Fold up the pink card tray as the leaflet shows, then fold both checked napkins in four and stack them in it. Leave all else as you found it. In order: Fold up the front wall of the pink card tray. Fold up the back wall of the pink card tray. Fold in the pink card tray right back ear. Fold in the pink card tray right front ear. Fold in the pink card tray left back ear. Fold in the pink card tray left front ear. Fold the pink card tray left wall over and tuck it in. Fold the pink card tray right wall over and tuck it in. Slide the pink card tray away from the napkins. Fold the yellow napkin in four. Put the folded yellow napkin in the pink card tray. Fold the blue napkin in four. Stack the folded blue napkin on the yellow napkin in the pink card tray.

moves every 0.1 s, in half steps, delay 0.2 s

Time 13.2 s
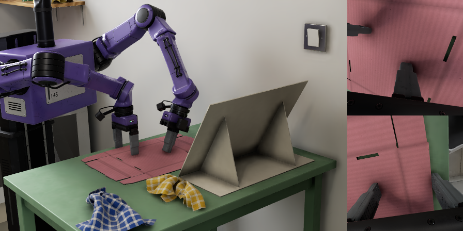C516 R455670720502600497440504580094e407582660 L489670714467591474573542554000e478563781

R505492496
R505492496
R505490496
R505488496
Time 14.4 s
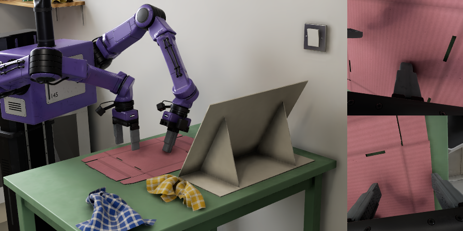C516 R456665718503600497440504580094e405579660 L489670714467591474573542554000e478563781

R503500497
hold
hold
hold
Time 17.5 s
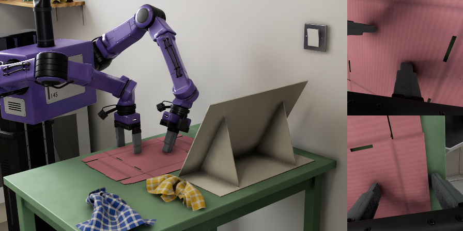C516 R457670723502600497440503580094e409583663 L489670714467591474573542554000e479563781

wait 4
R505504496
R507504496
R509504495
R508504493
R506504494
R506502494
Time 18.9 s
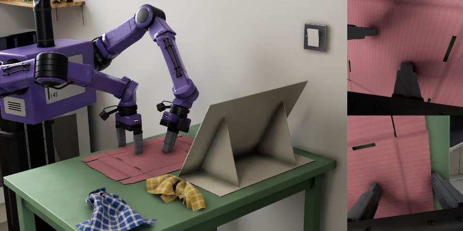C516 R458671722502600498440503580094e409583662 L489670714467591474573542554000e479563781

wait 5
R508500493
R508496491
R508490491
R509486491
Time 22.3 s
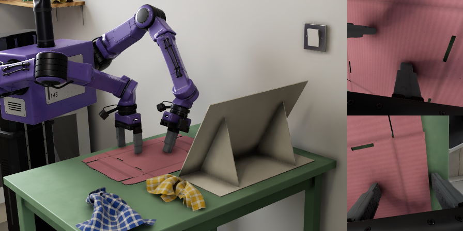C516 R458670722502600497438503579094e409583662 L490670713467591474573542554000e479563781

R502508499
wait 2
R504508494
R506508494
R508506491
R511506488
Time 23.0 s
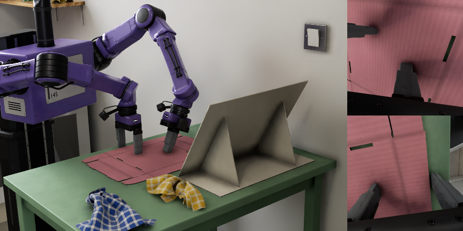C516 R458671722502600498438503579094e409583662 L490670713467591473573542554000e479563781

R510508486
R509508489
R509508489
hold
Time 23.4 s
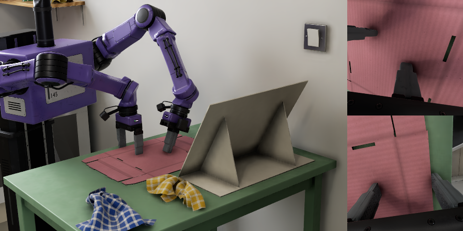C516 R458671721502600498438503579094e409584662 L490670713467591473573542554000e479563781

hold
L497524503
R509506489
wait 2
R508504491
R508502491
R508500491497500499500
R506496492
hold
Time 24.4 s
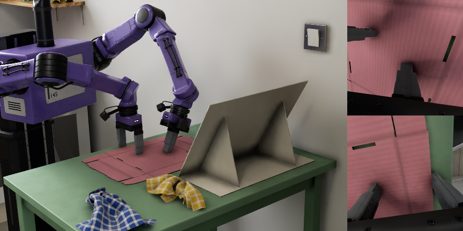C516 R458671721502600498438503579094e409583662 L490670713467591473573542554000e479563781

R506498494497500499500
hold
hold
R506498494495500497500
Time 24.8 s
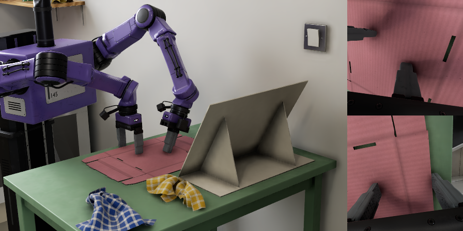C516 R458670721502600497438504579094e409583662 L490670713467591473573542554000e479563781

R506496494494500496500
R506492494489500493500
R506490494489500491500
hold
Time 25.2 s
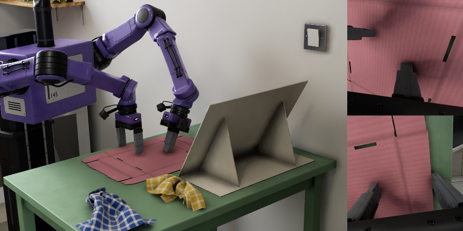C516 R458669721504600494439507579094e409581663 L490670713467591473573542554000e479563781

hold
R506498494497500499500
Re499504498
hold
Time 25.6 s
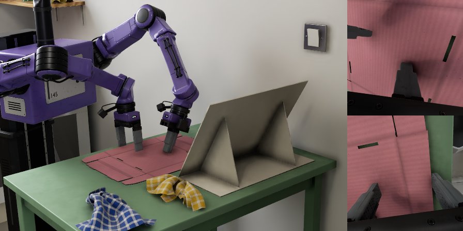C516 R458668721507599491439512578094e409579665 L490670713467591473573542554000e479563781

hold
hold
R506496494495500497500
R506490494489500493500
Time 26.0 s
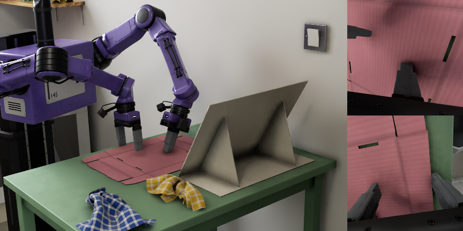C516 R458668721507599490439512578094e409580664 L490670713467591473573542554000e479563781

R506484494484500489500
R506482494480500485500
R506486494485500488500
hold
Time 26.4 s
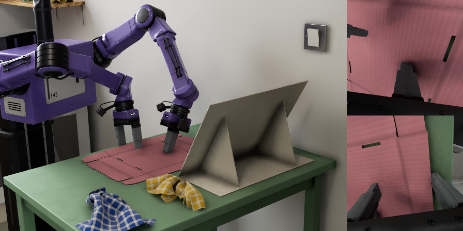C516 R458666721513598483440521577094e410576668 L490670713467591473573542554000e479563781

hold
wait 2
R502504499501500502500 L497522503503500501500
R500506500503502503500
R496510499511504509500
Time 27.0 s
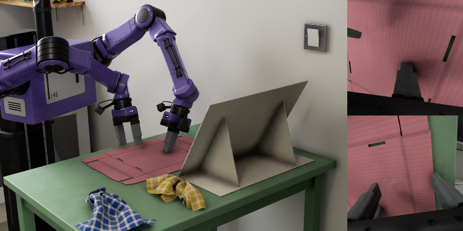C516 R459665720516597480441526576094e410574669 L490670713467591474573542554000e479563781

R492514501519508513500
R492520501522508516500
R492522503521508514500e495538472
R496520501517506513500
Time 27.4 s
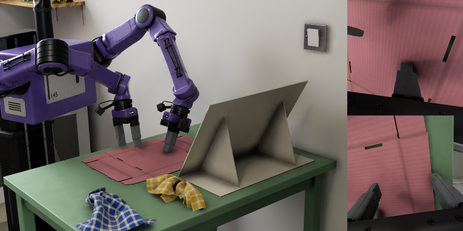C516 R457667721510598486442517580094e409577665 L490670713467591473573542554000e479563781

R499518498514504510500
R501514497
hold
R502506499
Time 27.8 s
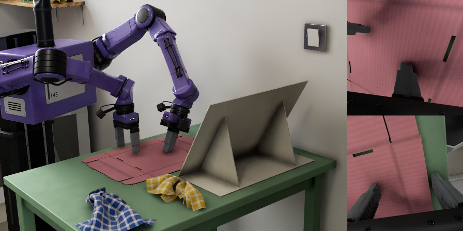C516 R456670721503600496444505583094e408582662 L490670713467591474573542554000e479563781

R504504499501500502500
R505504496
R508504493
R509504491
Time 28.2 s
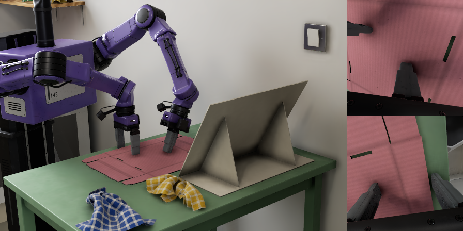C516 R456671721502600497444503583094e408582662 L490670713467591473573542554000e479563781

R509504491
hold
R508504493
hold
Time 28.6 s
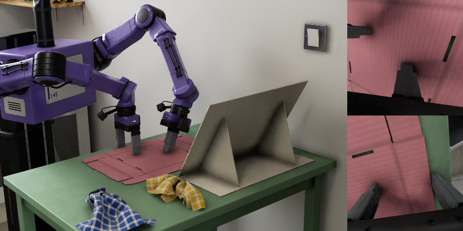C516 R457671720501600497444503582094e408582661 L490670713467591473573542554000e479563781

hold
R506502494501502496500
R506500494504502492500
R506500494507502489500
R506500494508500487500
R508498493509500484500
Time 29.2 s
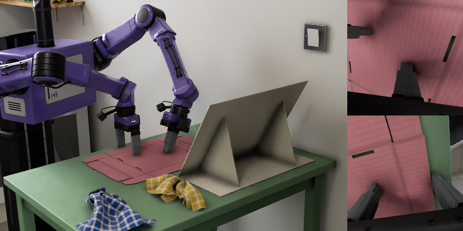C516 R457670720504600499444503583094e407582660 L490670713467591473573542554000e479563781

R508498493509500484500e476510472
hold
hold
hold
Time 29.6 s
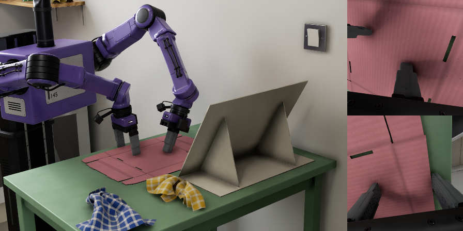C516 R457670720513599505444503583094e403584655 L490670713467591473573542554000e479563781

hold
R509500495499498498500
R511500494499494498500
R511500496497490499500
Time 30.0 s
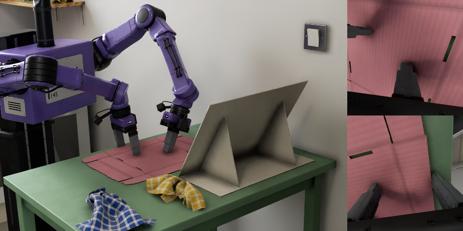C516 R457670720513599506443503582094e403584655 L490670713467591473573542554000e479563781

R511498496497490499500
R511498496497492499500
hold
hold
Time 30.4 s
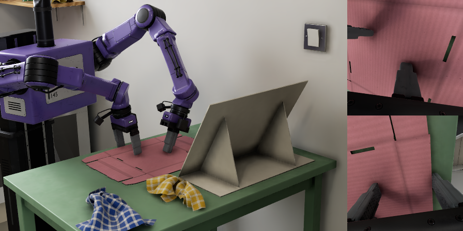C516 R458670720513599506438504578094e403584655 L490670713467591473573542554000e479563781

hold
R508494493494502494500
R508490493485502488500
R508484493480502484500
R508482493477500482500e508466525
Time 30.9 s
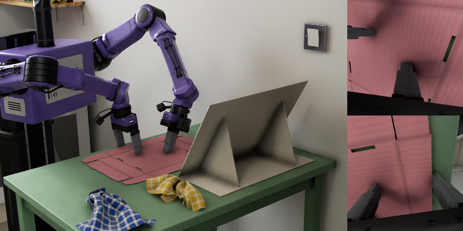C516 R458669720515599504438506578094e403583656 L490670713467591473573542554000e479563781

R509480495475500481500e509464528
R507480496475500481500
R507486496482500485500
R509492495
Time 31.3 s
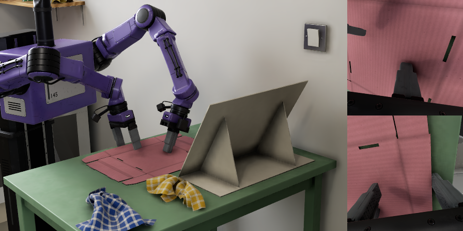C516 R458667720525596491439523576094e405576661 L490670713467591473573542554000e479563781

hold
hold
R509490495491500492500
R509484495483500487500
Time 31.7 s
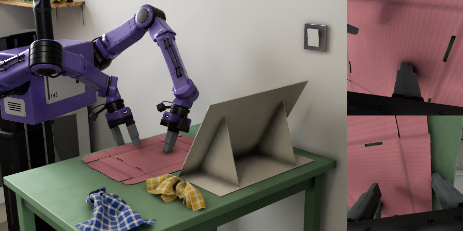C516 R457665720530594486441530575094e406575663 L490670713467591473573542554000e479563781

R509478495478500484500
R508478493480502484500
R510478492482502485500
R510480492485500486500e504478524
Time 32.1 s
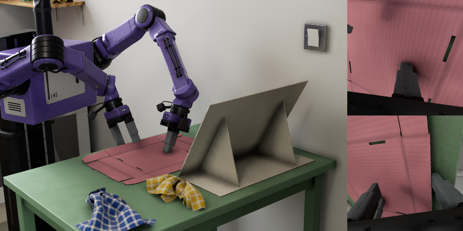C516 R457663720536591478443540571094e407570669 L490670713467591473573542554000e479563781

R510486492
R510492492494500496500
hold
hold
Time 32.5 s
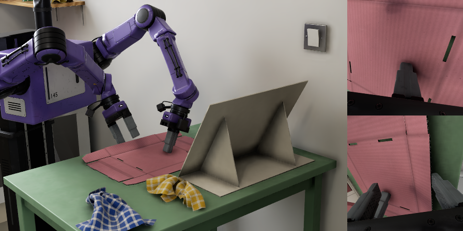C516 R458660720541586471445549568094e408567671 L490670713467591473573542554000e479563781

hold
R512494492
R513490489
R516486484
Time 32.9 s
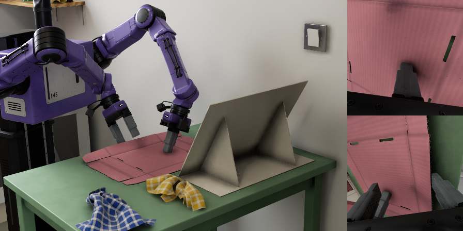C516 R458660720541586471445549568094e408567671 L490670713467591473573542554000e479563781

R519486481
R520488479500500500500
R523492475503502501500
R525496473508502504500 L496524506
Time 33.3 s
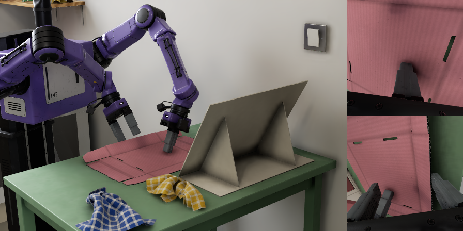C516 R459658719540587472445548568094e406566670 L490670713467591473573542554000e479563781

R525500473510500505500
R525502473511500507500
R523502473511500509500e487524466
R523504475512502511500e487526468
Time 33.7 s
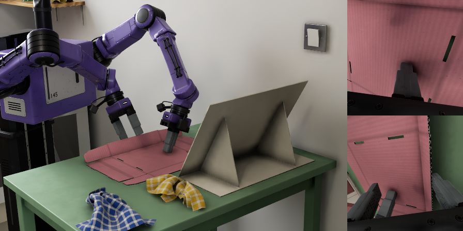C516 R462657715537590477443541571094e403568664 L490670713467591473573542554000e479563781

R523506475512502511500
R519506481509500508500
R515506487
R511504490499500498500
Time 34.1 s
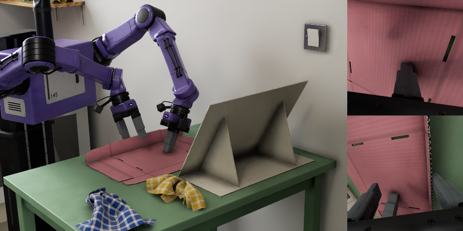C516 R464657712530594485441531574094e401573659 L490670713467591473573542554000e479563781

R508504493
hold
hold
R513506487503500501500
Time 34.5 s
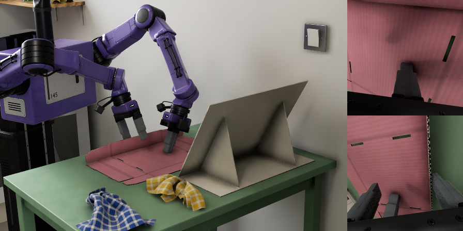C516 R464657712530594486441530575094e401573659 L490670713467591473573542554000e479563781

R517510482508500506500
R520512477511500509500
R520516477511500509500
R520516479509500508500
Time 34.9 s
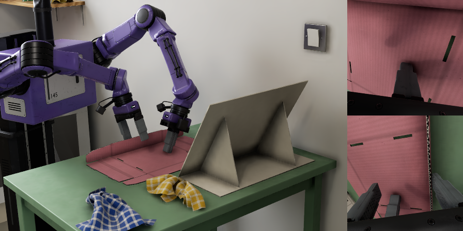C516 R465658710526596490440524576094e400575657 L490670713467590473573543554000e479563781

R517516482508500506500
R514514485
R511512488
hold
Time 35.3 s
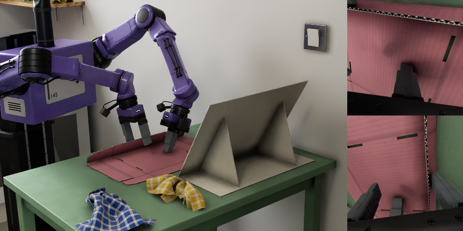C516 R468660708522598496439517577094e399579654 L490670713467591473573542554000e479563781

hold
R507506496
hold
hold
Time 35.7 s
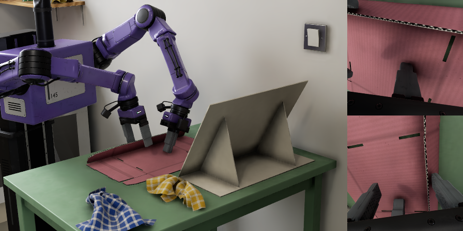C516 R468660707522598496439517577094e399579654 L490670713467590473573543554000e479563781

hold
R502502499500502500500
R499498504501502502500
R496492508501502504500
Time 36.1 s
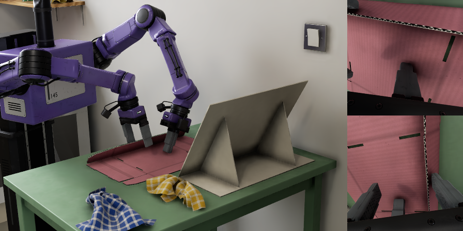C516 R468660707522598496439517577094e399579654 L490670713467591473573542554000e479563781

R495488510501500504500
R495484510502500506500
R497482509502500506500e501496502
R499480504503500509500
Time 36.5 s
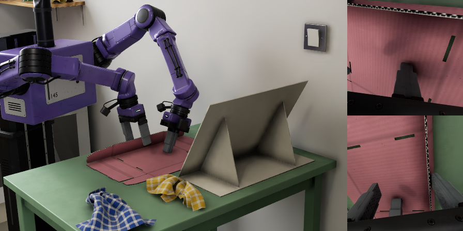C516 R466658709519598497439514578094e399577655 L490670713467590473573543554000e479563781

R503482501503500509500
R504488499
R504496499501500504500
R504500499
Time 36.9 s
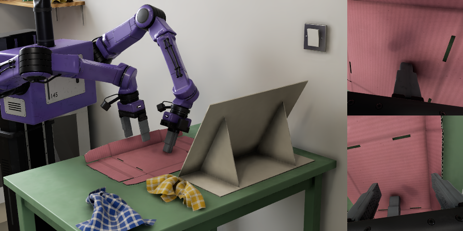C516 R466655710514599499438510578094e400577655 L490670713467590473573543554000e479563781

hold
hold
R499502503
R492504507498500501500
R485506513
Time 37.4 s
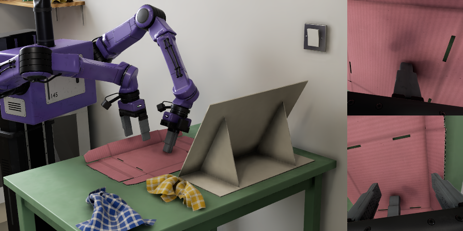C516 R466655710514599499438509578094e400577655 L490670713467590473573543554000e479563781

R480510517496500501500
R477512520
R480514521497498503500
R483520518497498503500e511504509
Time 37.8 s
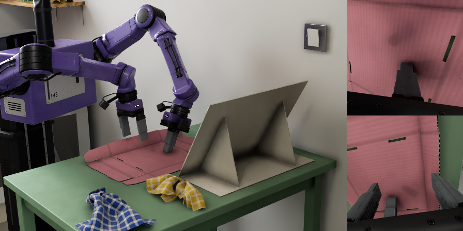C516 R463656712514599498438510578094e400575657 L490670713467590473573543554000e479563781

R492524513497500503500
R501526502
R509520491
R515510482
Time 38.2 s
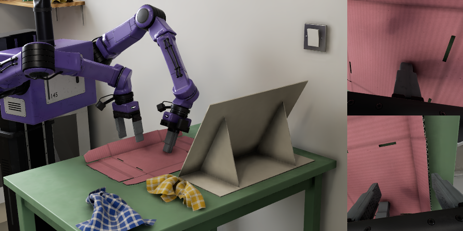C516 R460659716512599496438511578094e402576658 L490670713467590473573543554000e479563781

R520502477
R525498473
R528498470
R527502468e497512491
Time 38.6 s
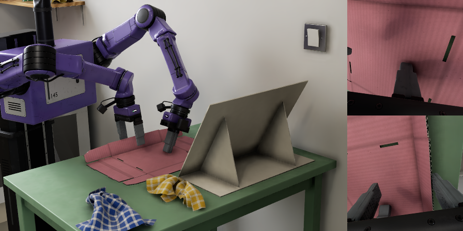C516 R462660713512599496438511578094e402577657 L490670713467590473573543554000e479563781

R527506468e496516489 L496522506
R526512470
R526516470
R525522473
